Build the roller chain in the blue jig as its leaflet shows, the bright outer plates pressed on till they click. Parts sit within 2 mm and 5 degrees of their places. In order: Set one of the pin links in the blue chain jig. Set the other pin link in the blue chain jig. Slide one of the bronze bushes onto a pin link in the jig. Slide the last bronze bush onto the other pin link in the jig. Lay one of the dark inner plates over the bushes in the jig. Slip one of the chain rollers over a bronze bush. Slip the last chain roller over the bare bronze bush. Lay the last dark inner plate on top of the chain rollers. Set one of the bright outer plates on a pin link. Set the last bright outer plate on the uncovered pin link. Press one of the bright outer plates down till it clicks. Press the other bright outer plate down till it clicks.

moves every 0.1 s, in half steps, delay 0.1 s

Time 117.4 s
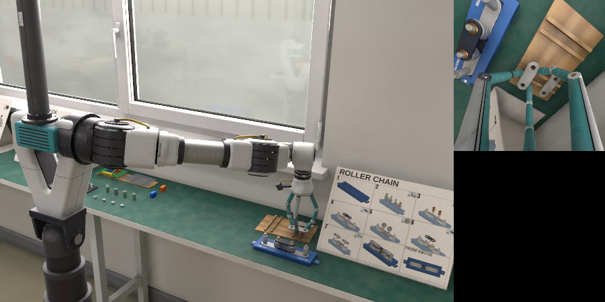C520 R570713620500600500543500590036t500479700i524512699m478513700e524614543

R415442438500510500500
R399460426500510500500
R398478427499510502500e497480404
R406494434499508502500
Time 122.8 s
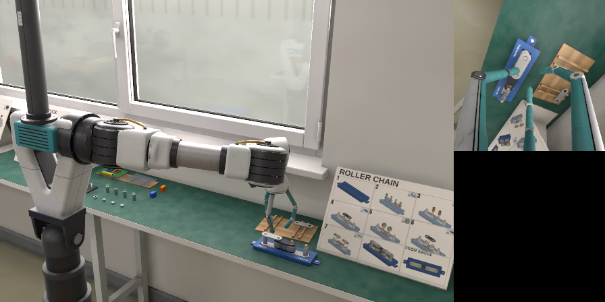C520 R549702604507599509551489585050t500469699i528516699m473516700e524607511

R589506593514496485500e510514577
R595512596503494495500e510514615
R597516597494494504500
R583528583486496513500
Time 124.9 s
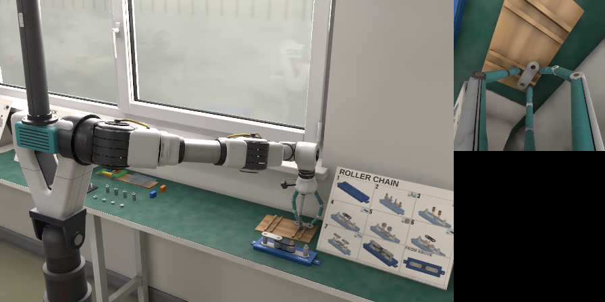C520 R578718634504600506546493588050t500469699i527516699m473516700e519619560

hold
hold
R496496495
hold
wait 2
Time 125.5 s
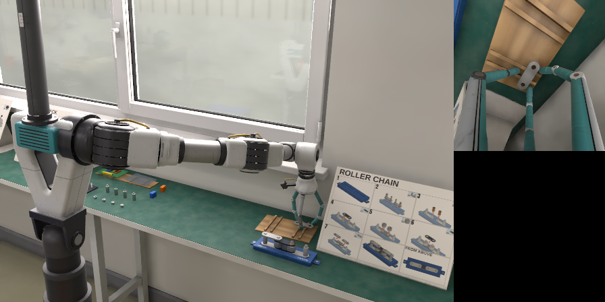C520 R578718634504600506546492588050t500469699i527516699m473516700e519619560

Rt500507501i496497501m504497500
hold
Rt500508500i496498500
Rt500506500
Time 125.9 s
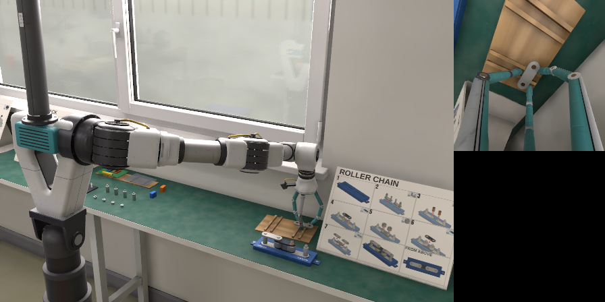C520 R578718634504600506546492588040t500475700i524514700m476514700e519619560

hold
Rt500506499
Rt500507498i499498499m501499499
Rt500508497i499497499
Rt500508497i498496499m501497498
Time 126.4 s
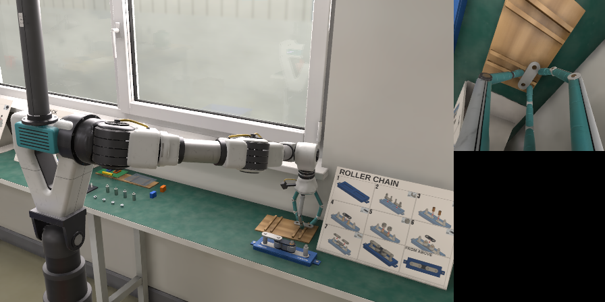C520 R578718634504600506546492588038t500480700i523515700m477515700e519619560

R495494497i498494500m501495499
Rt500506499i497493500m502493499
hold
hold
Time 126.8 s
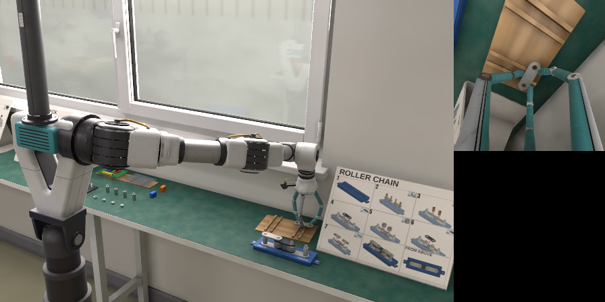C520 R578718634504600506546492588037t500481699i523514700m477515699e519619559

hold
R496482498
R496466495
R489442481500502500500e514470469
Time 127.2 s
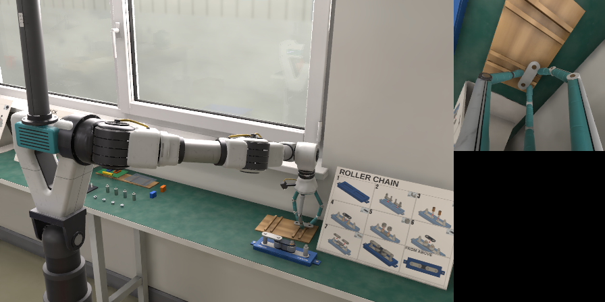C520 R578718634504600506546493588036t500479700i523513700m477514699e519619559

R480426460e523458433
R467428425500504500500e530456389
R456440397e526460361
R450458378499504502500
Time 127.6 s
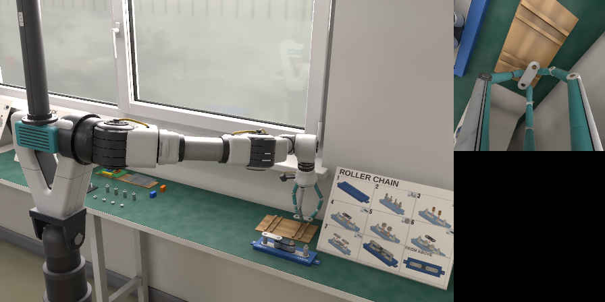C520 R576708629504600506547492588036t500479700i523513700m477513699e523612548

R449468371499504502500
R453476368499504502500
R459480369499504502500
R475490377499504502500
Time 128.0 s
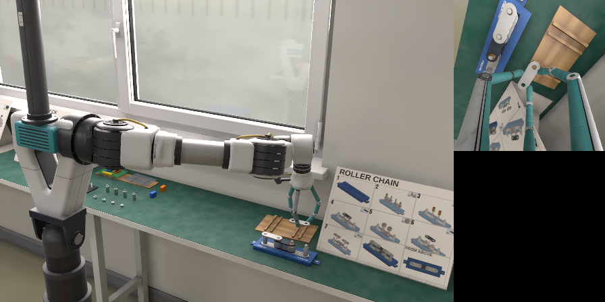C520 R569702607505600506549492587036t500479700i523513700m477513699e526607522

R491502394
R502518431499502502500
R503526463
R499520488
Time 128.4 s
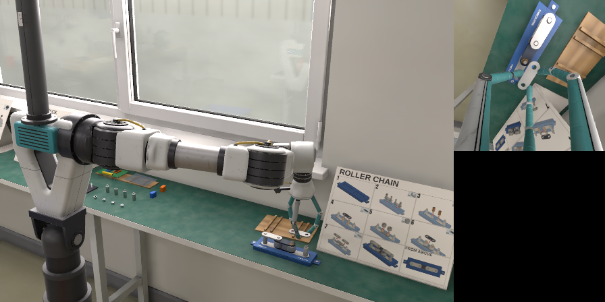C520 R567702589505600506551492586036t500479700i523513700m477513699e523606505

R499510497
hold
hold
hold
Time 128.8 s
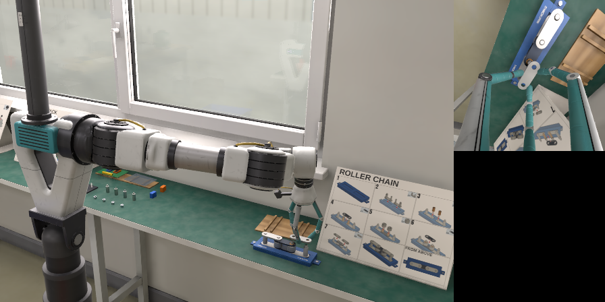C520 R567705588504600506551493586036t500479700i523513700m477513699e523606504

R496496498
hold
R496498495501500503500
R495500493
R494500490500498504500
R492502489500498504500
R493502492500498504500
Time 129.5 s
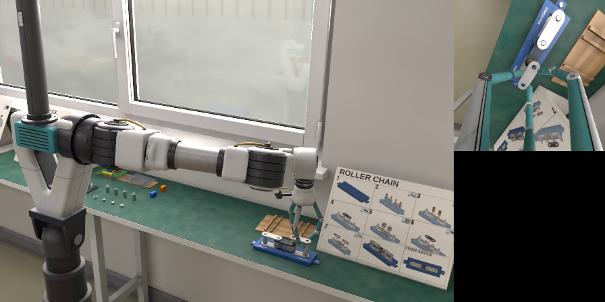C520 R567706587502600506551494586036t500479700i523513700m477513699e523606504

R494504495500498504500
R496504495
R496504498
R496502498
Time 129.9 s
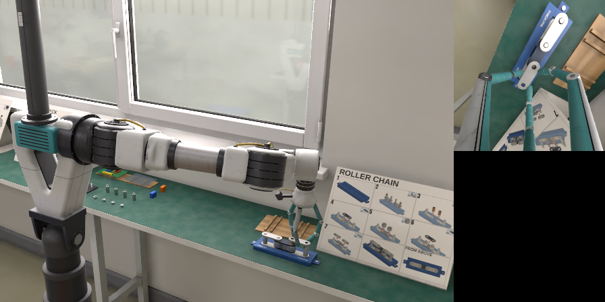C520 R566707586500600506550495586036t500479700i523513700m477513699e523606504

R496502498
hold
R498498499
hold
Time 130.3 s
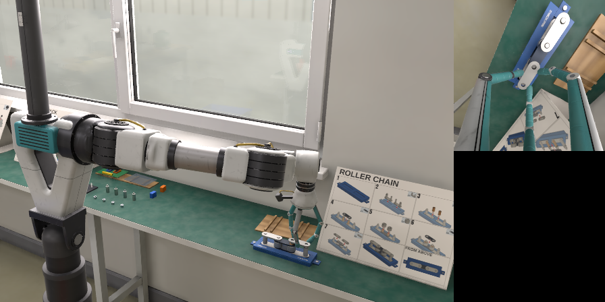C520 R566708585499600506550495587036t500479700i523513700m477513699e523606504

R497498501
R495498502
hold
R495498497
hold
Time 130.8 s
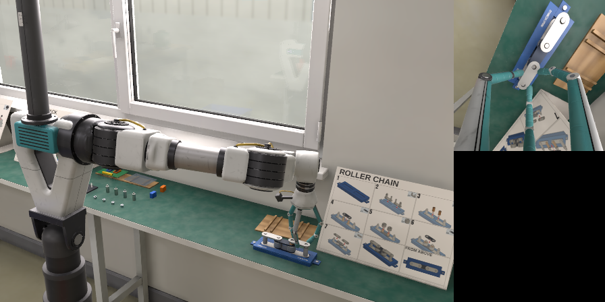C520 R566708586499600506550495587036t500479700i523513700m477513699e523606504

R497498496
R498498499
hold
hold
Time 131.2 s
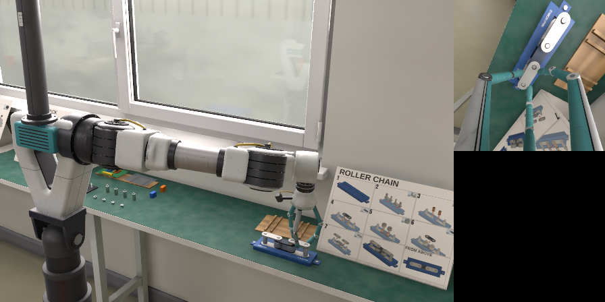C520 R566708586499600506550495587036t500479700i523513700m477513699e523606504

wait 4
R497498501
hold
hold
R498496499
hold
hold
Rt500501500i500500499m500500501
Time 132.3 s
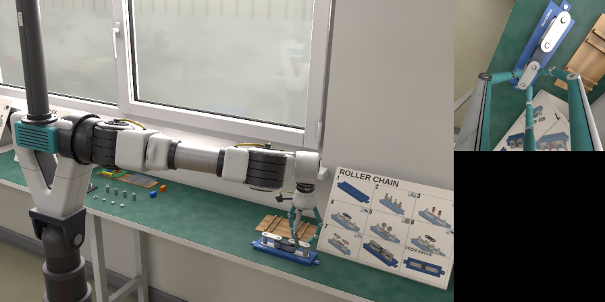C520 R566709586499600506550495587036t500479700i523513700m477513699e523607505

Rt500501500i500501500m499500500
Rt500499500i501500500m499500500
Rt500499499i501500500m498500499
Rt500498500i502500500m498501500
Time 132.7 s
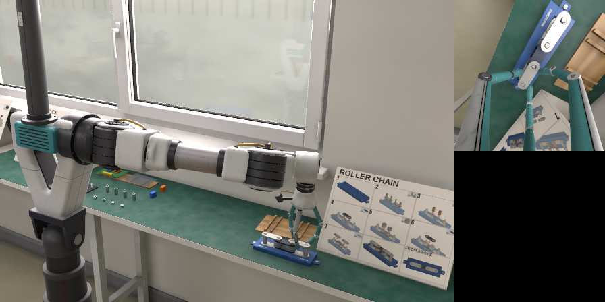C520 R566709586499600506550495587039t500477700i524514700m476514699e523607505

Rt500498500i503501500m497501500
Rt500491500i505503500m494503500
Ri503502499m496502500
Ri501501499m499501500
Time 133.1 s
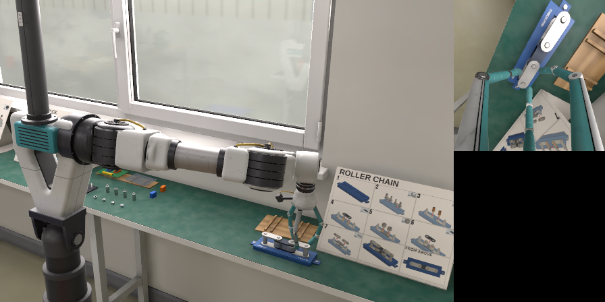C520 R566709586499600506550495587050t500471700i528516700m471516699e523607505

Rt500499500m502499501
R496486500m502499500
R496474500501500498500
R497468501511502492500i500499500
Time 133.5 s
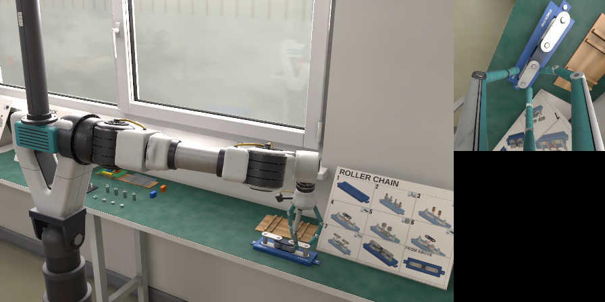C520 R566708586499600506550495587051t500468700i528516699m472516699e523607505

R497474501523502482500
R497480501532502476500
R498484504539502473500i499500500
R499486506541502474500
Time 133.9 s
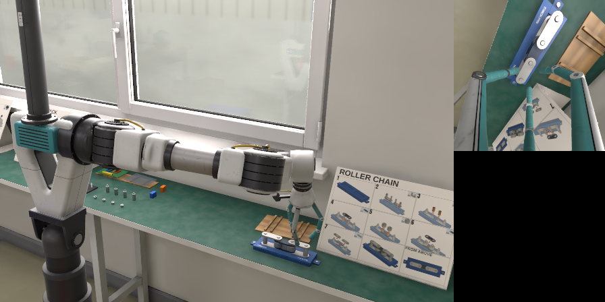C520 R567704587509598518550479584051t500468700i528515699m473516699e521605496

R498488508541502474500
R496494507534502477500
R495500504527500482500
R494502504516500490500
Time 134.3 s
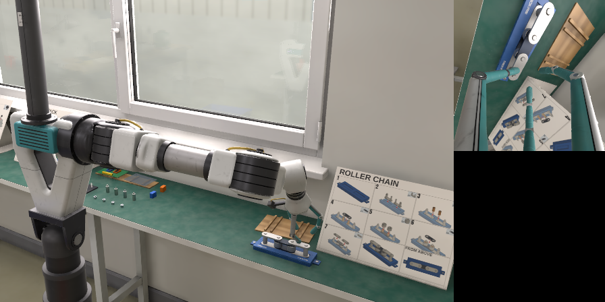C520 R568702590523589538546455577050t500468700i527516699m473516699e516602485

hold
hold
hold
R496498498
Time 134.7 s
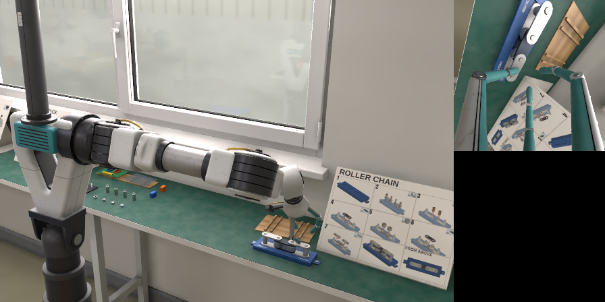C520 R568702590526587543545450574050t500468700i527516699m473516699e515601482

R496502498
R496506498
R498510499
R498510499
R498512499
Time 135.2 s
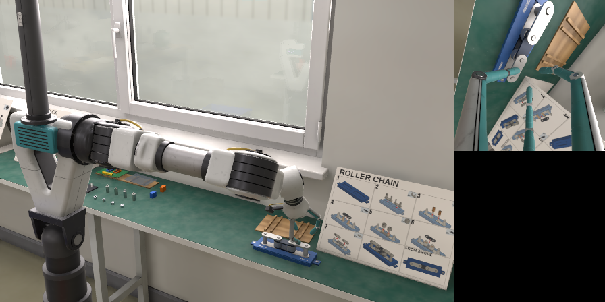C520 R568703590526587543545450574050t500469700i527516699m473516699e515602482

R498516499
R498518499
R500520500t500495501
R499524502t500492502
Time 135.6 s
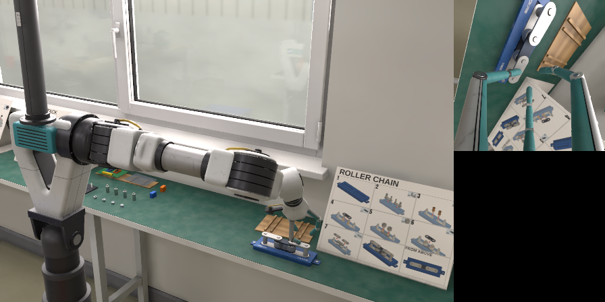C520 R568704590526587543545450574047t500474698i527516699m473516699e515602483

R501526503
R501528503t500488503
R501532503t500485504
R501502503500500500500t500483505
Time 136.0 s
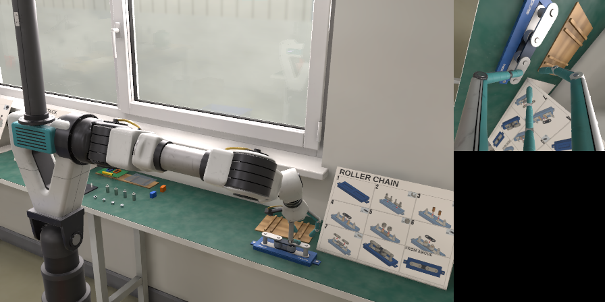C520 R567705589526587543545450574044t500477696i527516699m473516699e515602483

R503500504t500481505
Rt500479505
Rt500482504
hold
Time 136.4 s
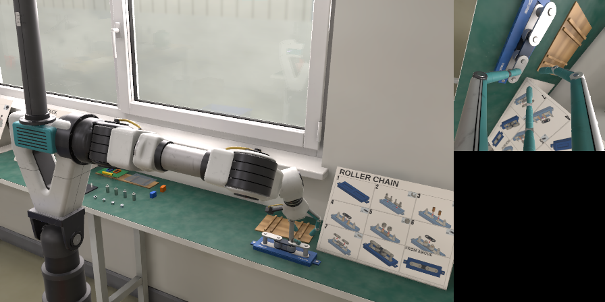C520 R568704590525587543545450574048t500472699i527516699m473516699e515602483

Rt500484503
R498512499
R498500499t500484502
R498480499t500483502
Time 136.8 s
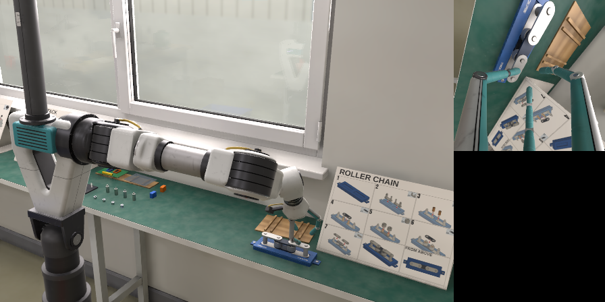C520 R568704590526587543545450574049t500470700i527516699m473516699e515602483

R498468499t500484502
R497460496
R496466498t500497500
Rt500511498
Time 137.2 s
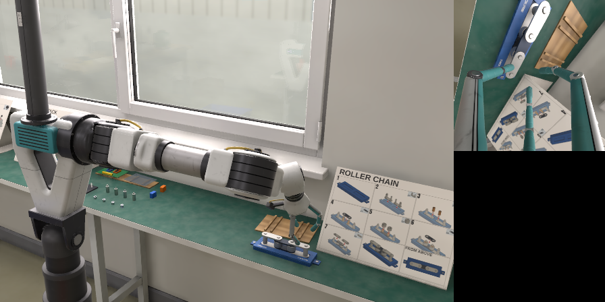C520 R568699590526587542545450574060t500454702i527516699m473516699e514601482

Rt500514498
hold
hold
hold
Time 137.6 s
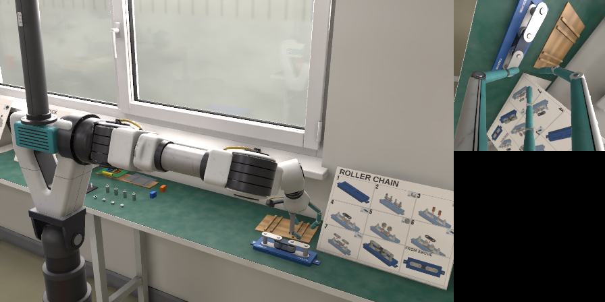C520 R568698590526587543545450574051t500468700i527516699m473516699e514600481

R485498508
R469498518
R442498535
R418498550501498498500
R403502558
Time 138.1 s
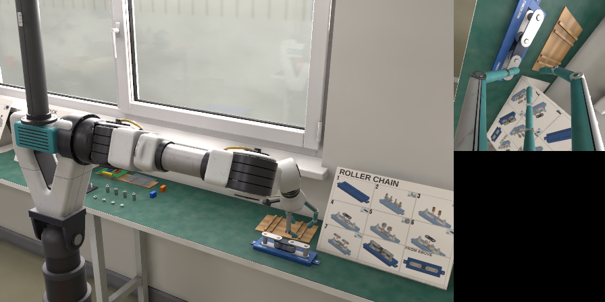C520 R564698592526587542545450574051t500468700i527516699m473516699e514601482

R404510556
R426520543
R453528525
R478522511
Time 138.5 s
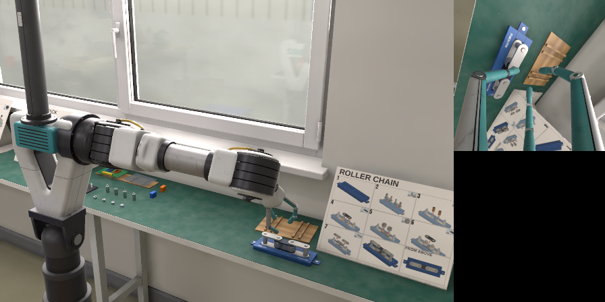C520 R549700601526586543544450575051t500468700i527516699m473516699e516603486

hold
R496500500
hold
hold
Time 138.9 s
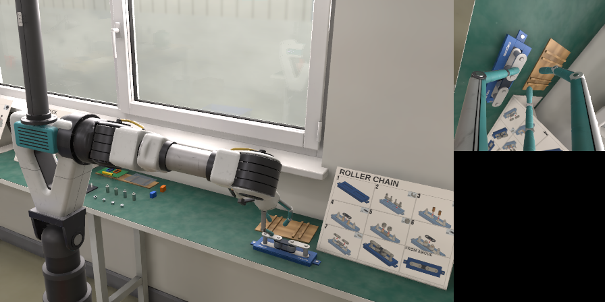C520 R547703603526586543544450574051t500468700i527516699m473516699e517604488

hold
R498500499
R498504499
R498508499
R496510498
R496512498
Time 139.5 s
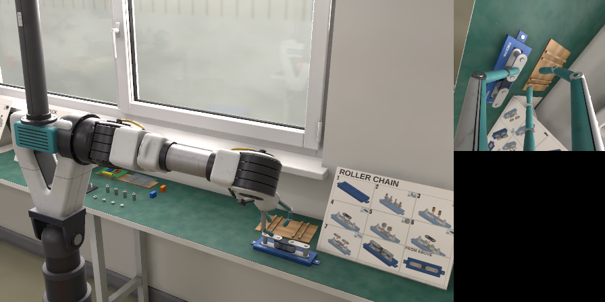C520 R547703603526586543544450574050t500469699i527516699m473516699e517604488

R498514499t500499500
R497518501
R499520502t500496501
R499522502t500493502
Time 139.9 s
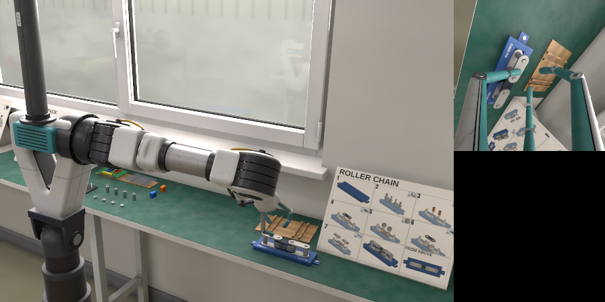C520 R546704602526587543544450575047t500473698i527516699m473516699e517604488

R499524502t500491503
R499526502t500488504
R499530502t500486505
R501534503t500483505
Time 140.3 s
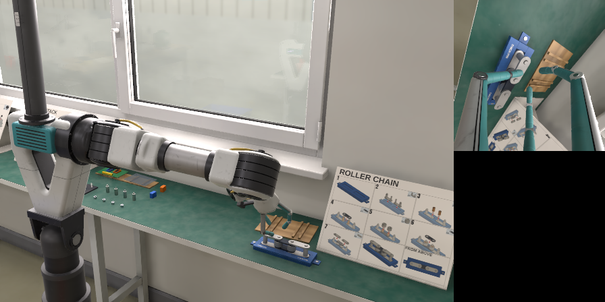C520 R546705602526587543544450575044t500478696i527516699m473516699e518604489

R503500504t500480505
R502498505t500477506
Rt500478505
Rt500482503
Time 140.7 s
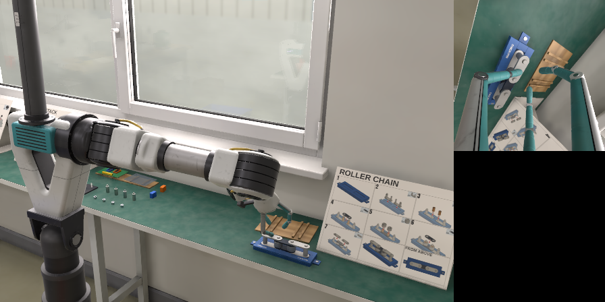C520 R546704602526587543544450575047t500473699i527516699m473516699e517604488

hold
Rt500484502
R496504498t500484502
R496486498
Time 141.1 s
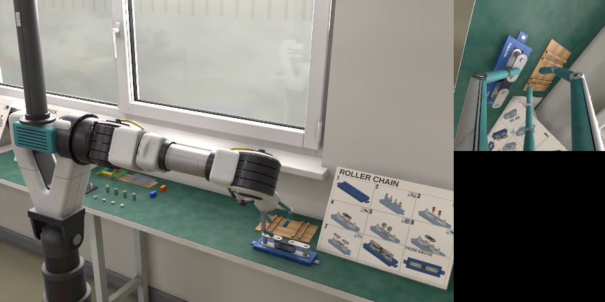C520 R547704603526586543544450575049t500470700i527516699m473516699e518604488

R496470498t500484502
R495462497
R496464498t500495500
R496474498t500510499
